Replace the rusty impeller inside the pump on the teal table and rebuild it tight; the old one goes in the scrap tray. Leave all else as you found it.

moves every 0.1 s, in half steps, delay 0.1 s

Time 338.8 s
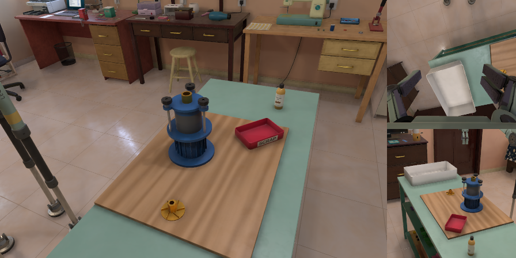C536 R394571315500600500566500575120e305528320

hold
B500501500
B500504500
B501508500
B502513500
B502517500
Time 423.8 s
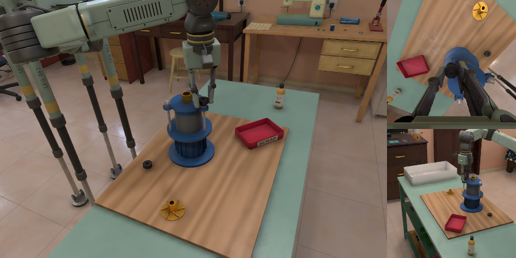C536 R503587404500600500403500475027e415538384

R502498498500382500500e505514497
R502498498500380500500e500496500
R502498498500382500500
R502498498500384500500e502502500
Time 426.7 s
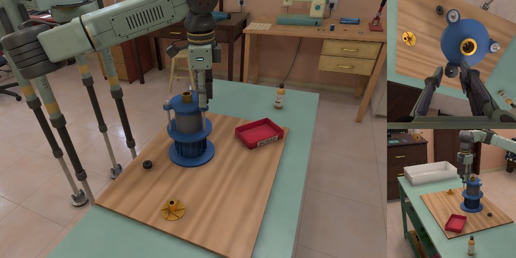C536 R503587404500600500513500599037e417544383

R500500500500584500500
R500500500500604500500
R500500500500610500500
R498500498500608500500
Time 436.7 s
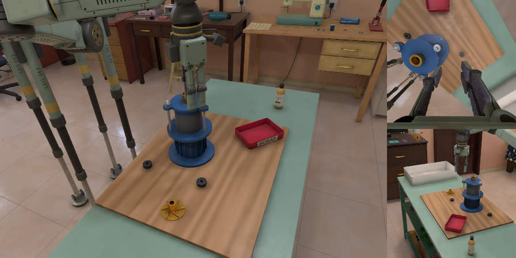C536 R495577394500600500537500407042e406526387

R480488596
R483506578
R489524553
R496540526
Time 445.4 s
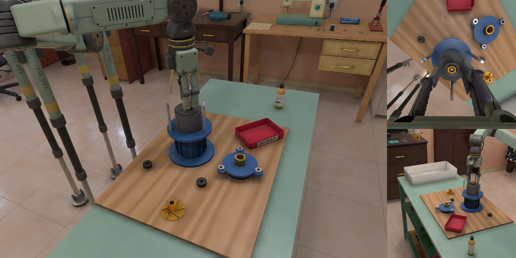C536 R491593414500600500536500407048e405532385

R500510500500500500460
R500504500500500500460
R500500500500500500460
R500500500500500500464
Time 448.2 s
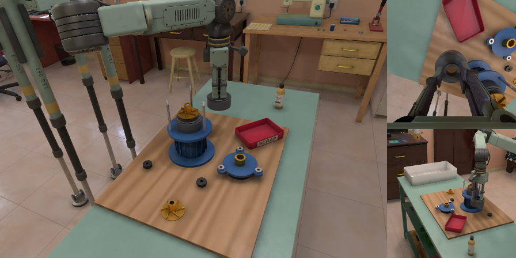C536 R516605441500600500493500400034e440535392

R500604500500512500500
R498582500
R498558500500504498500
R500532500
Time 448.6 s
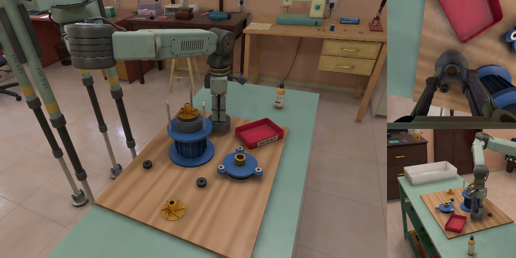C536 R516625442500600500485500401034e444545391

R500514500500500500500
hold
hold
R498502500500500500514
hold
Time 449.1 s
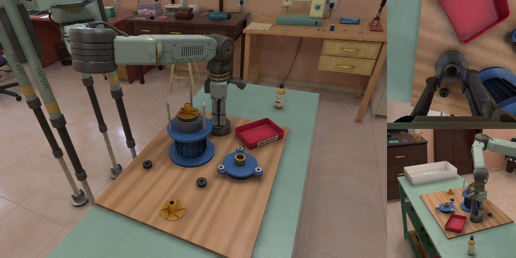C536 R516628442500600500485500401034e444547391

hold
hold
hold
hold
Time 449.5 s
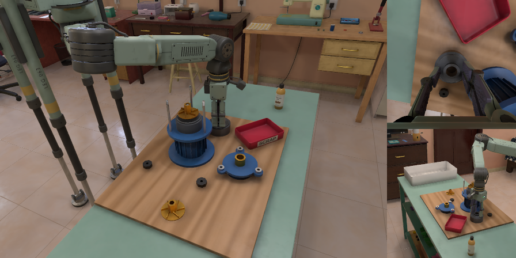C536 R516628442500600500485500401048e444547391

R500496500
R500486500
R500470500500498500484
R500440498500492500500
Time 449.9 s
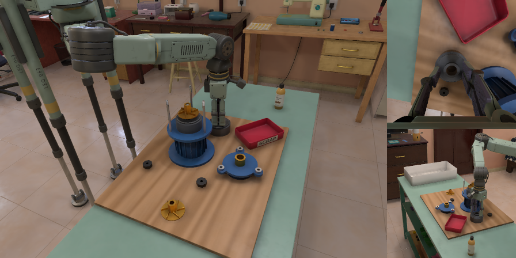C536 R516626442500600500485500401048e444546391

R497414495500486500500
R491390490500480500500
R485378483500474502500e468454499
R476380472500470502500
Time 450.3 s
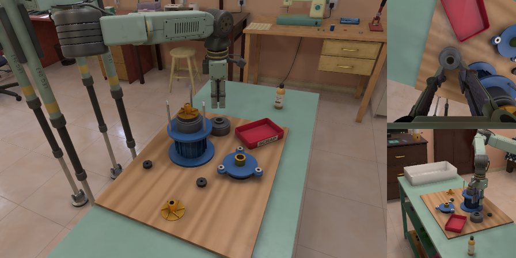C536 R514604440501600500499500400032e438536391

R464386460500468500500
R452408447500470500500
R444430436502472502500
R435458424502474502500
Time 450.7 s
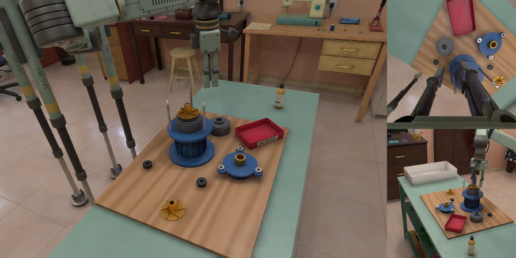C536 R507585431501600500518500402032e428530389

R429480417500476502500
R435506426500480502500
R450526445500484502500
R473542469
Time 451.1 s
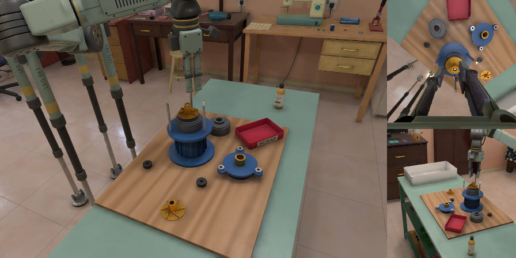C536 R492583415501600500535500406032e407534385

R491544490
R500530500
hold
hold
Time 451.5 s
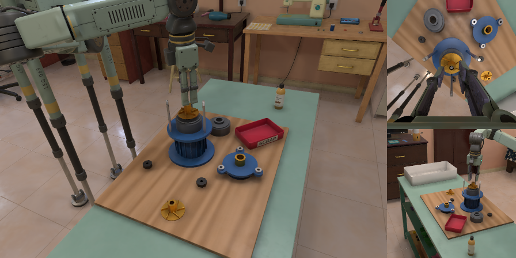C536 R491590413500600500536500407032e406537384

R500500500
R500504500
R500520500
R498536500
R498538500
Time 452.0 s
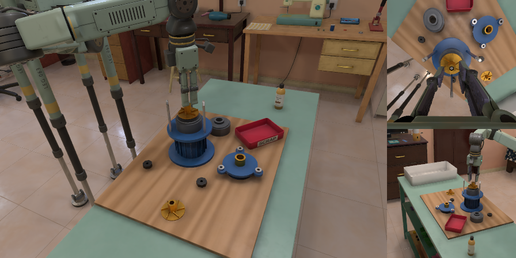C536 R491592414500600500536500407032e406539383

R500528500500500500468
R500516502
R500506500
hold
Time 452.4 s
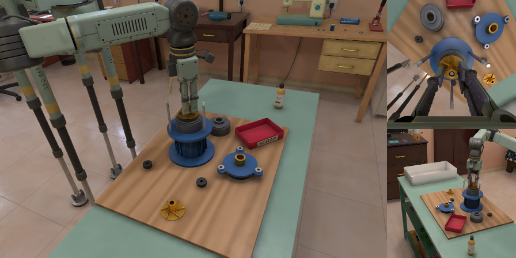C536 R491597414500600500536500407023e406540383

hold
hold
hold
hold
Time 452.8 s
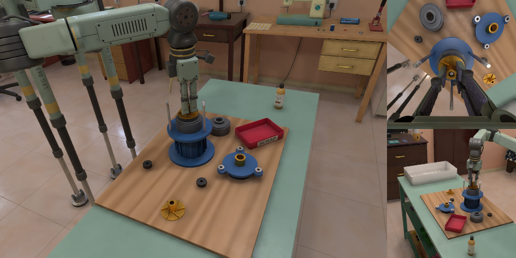C536 R491597413500600500536500407019e406540383

R500498502
R500488502
R500476502
R500462502
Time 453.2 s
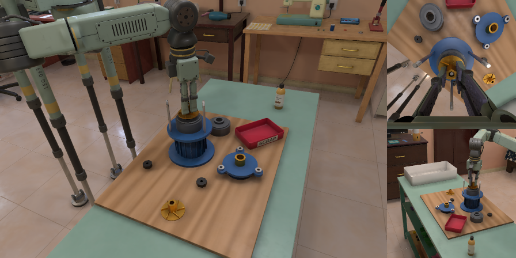C536 R491597413500600500536500407019e406540383

R500456502
R500446502
R496442499
R484440485
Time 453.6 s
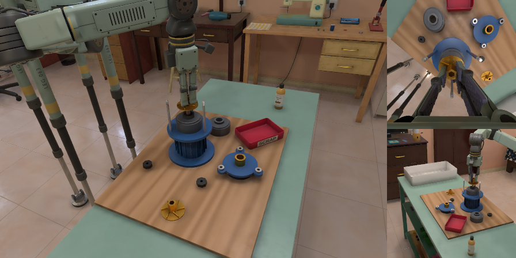C536 R491587414500600500536500407019e406535384

R465442466
R439458441
R417482425
R410506418e395516511
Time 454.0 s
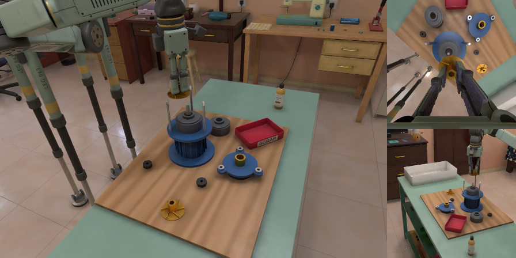C536 R482577405500600500536500407019e392534386

R412522421e397508520
R421540428e412516520
R430556436e426532516
R440574444
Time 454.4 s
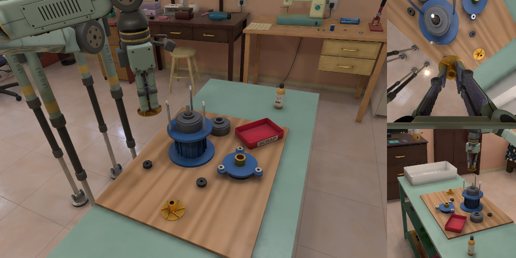C536 R464584389500600500536500407019e373539389

R449586453
R458600463
R466614470
R477626480
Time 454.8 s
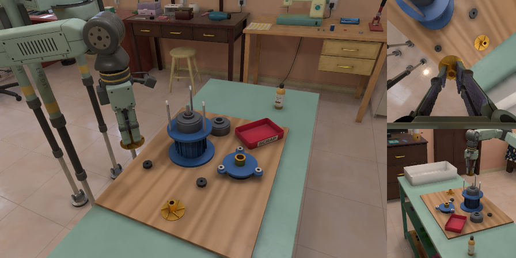C536 R455600380500600500536500407019e365547391

R486626488
R493608495
R498588498
R500560500
